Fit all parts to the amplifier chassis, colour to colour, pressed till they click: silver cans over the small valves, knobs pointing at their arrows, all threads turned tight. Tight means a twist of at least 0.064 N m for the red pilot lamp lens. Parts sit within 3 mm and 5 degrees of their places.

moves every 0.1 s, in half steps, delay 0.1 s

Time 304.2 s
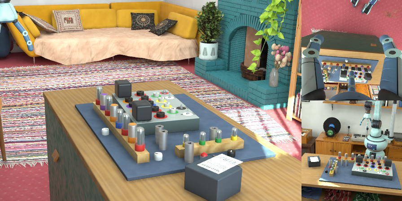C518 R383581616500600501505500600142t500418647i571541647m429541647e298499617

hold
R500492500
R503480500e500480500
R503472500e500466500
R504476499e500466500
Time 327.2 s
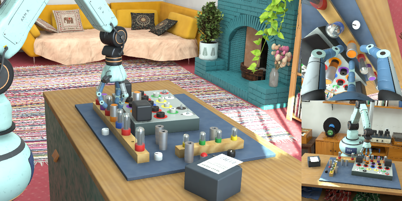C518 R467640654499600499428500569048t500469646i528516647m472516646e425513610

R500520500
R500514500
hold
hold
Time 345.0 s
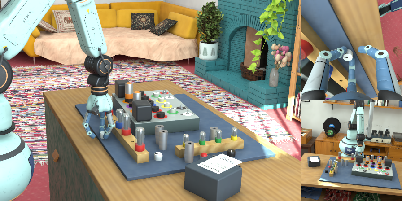C518 R457659630500600500417500556031t500478649i523514646m482511647e430516607

hold
hold
hold
hold
Rt500490499m494504500
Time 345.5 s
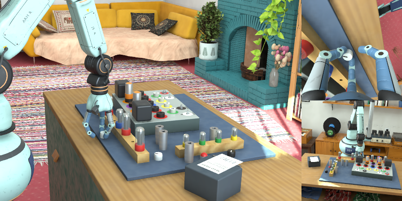C518 R457658630500600500417500557031t500478649i523514646m482511647e430515607

Rt500493498
Rt500494497m495503499
Rt500496499i501500500m496502499
Rt500499501
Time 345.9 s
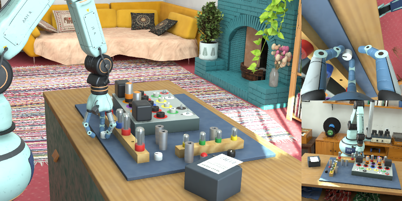C518 R457658630500600500417500557039t500471647i523514646m477514647e430515607

Rt500501500m499500500
Rt500503500
hold
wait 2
R503480500501498502500t500499500i501501500m499500500
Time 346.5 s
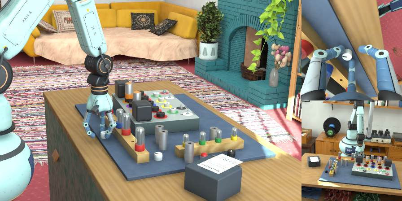C518 R457658630500600500417500556041t500471647i524514646m476514646e430515607

R506462501502498503500
R512464503505498504500
R519474508507498502500
R515492506504500502500
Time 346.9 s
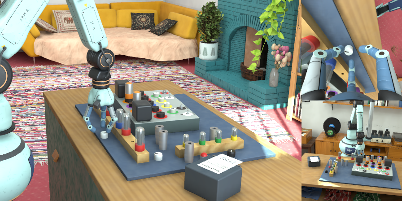C518 R458652631498600503417497555042t500471647i525514646m475514647e427512603

R507506502501500502500
hold
hold
hold
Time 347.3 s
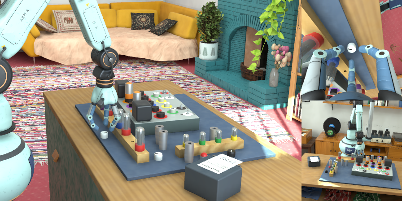C518 R460652632497600504417495555042t500470647i525515646m475514647e428512603

hold
hold
R499508498
R498516497
R499520498502500499500
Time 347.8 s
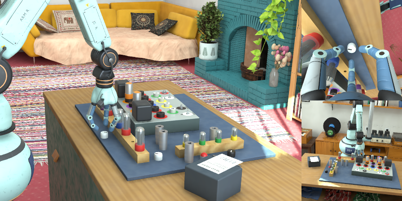C518 R460652631497600504417495555042t500470647i525515646m475514647e428513603

R500520500
R500518500
R500516500
R501510502
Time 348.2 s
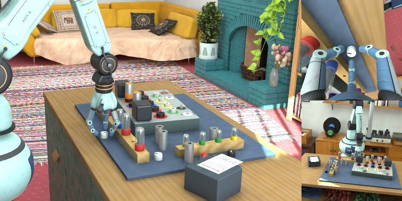C518 R460657631498600505417495555043t500470647i525515646m475514647e431515605

R501506502
hold
hold
hold
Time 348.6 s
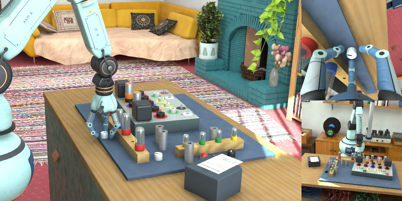C518 R460658631498600505417495555043t500470647i525515646m475514647e432516606

Rt500506500i496498500m504498500
hold
Rt500506500m504498500
Rt500506500i496498500m504498500
Rt500506500i497498500m504498500
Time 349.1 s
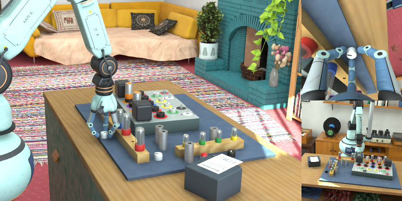C518 R460658631498600505417495555032t500477647i522513646m479512647e432516606

Rt500506500i497498500m504497500
Rt500506500i496498500m504497500
Rt500501500m501500500
Rt500503498i498498499m504498498
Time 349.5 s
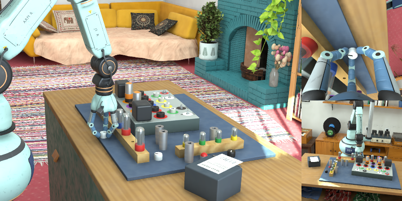C518 R460658631498600505417495555024t500483648i519511647m482511647e432516606

Rt500507496i493495496m509495495
Rt500509496i491494495m511494495
hold
R500488500500502500500t500507497i491495496
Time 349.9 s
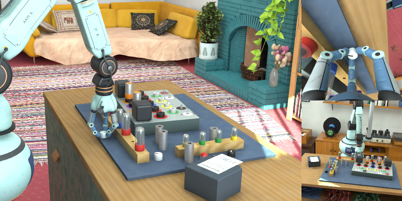C518 R460658631498600505417495555022t500484646i518510646m483510646e432516606

R499468498500506500500
R499440498500518500500
R500416500500536500500
R505402504500554500500
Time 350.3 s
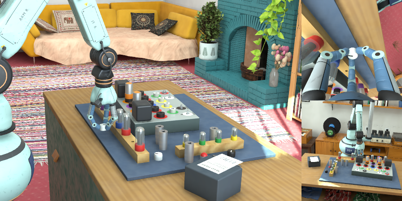C518 R460649631498600505423495564022t500484646i518510646m483510646e427512602

R518402507498568501500t500508496i489494495m511493494
R539414516498578501500t500510496i487494494m513492494
R564436525500580500500i487493493m514492493
R584462532500580500500
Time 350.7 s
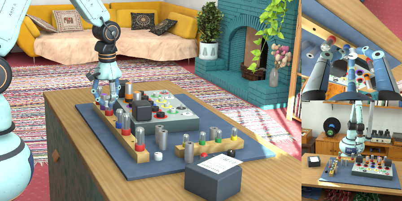C518 R466629634501600505465496594021t500485646i518511646m483510646e416503594

R595480537500582500500
R599494539500582500500
R598502537500580500500
R598506537502582499500
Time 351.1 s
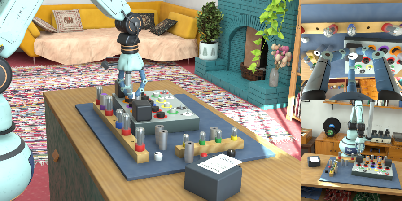C518 R487625642503600503526497596021t500485646i517510646m483510646e424509599

R596508538502580499500
R597508540500582497500
R598508537500582497500
R598510537500580497500
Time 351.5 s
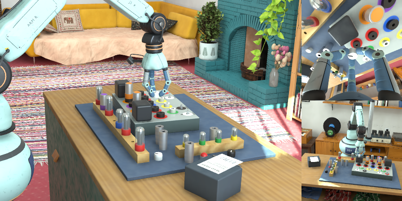C518 R508627650504600500577497563021t500485646i517510646m483510646e438521607

R598516537502578499500
R596526538502572499500
R589538536500558497500
R568544527502540496500
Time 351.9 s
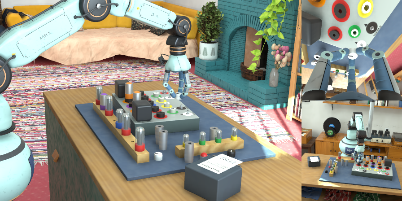C518 R529631658503600497599497513021t500485646i517510646m483510646e452544614

R535544514502520496500
R514532505
R505522504t500508496i489495495m512493494
R501512502t500506497i491496496m510494495
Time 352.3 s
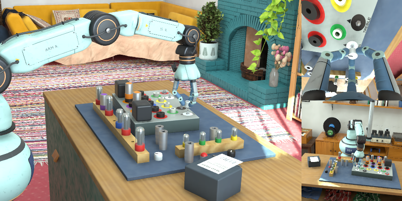C518 R535639661504600497600496499021t500485646i517510646m483510646e459562618

hold
Rm510495495
hold
hold
hold
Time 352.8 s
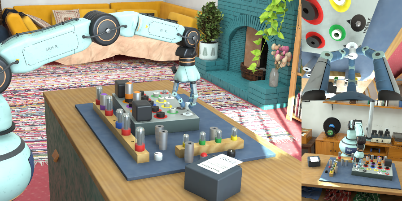C518 R536641661504600497600496499021t500484646i517511646m482510646e459563618

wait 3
R500502500498496497500
R500506500495492494500
R497506500495492494500
R498506501496494495500
